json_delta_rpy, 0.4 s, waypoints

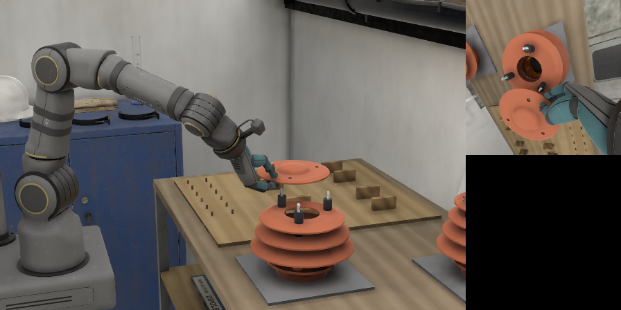R 492 -174 198, 89 43 -16, -14 -9 -99, 0, tips 17 51 94, 21 60 106, 5 60 107. Base. Camera 40 -1457 628, 26 92 -28, 96 -28 -1

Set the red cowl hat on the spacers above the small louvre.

{"arm": {"position": {"x": -18.9, "y": -92.4, "z": 0.7}, "rotation": {"roll": 0.1, "pitch": -0.3, "yaw": -1.9}, "thumb": {"thumb_x": 2.9, "thumb_y": 14.2, "thumb_z": -12.4}, "index": {"index_x": -1.3, "index_y": -8.9, "index_z": -1.6}, "middle": {"middle_x": -0.3, "middle_y": -6.6, "middle_z": -1.7}}}
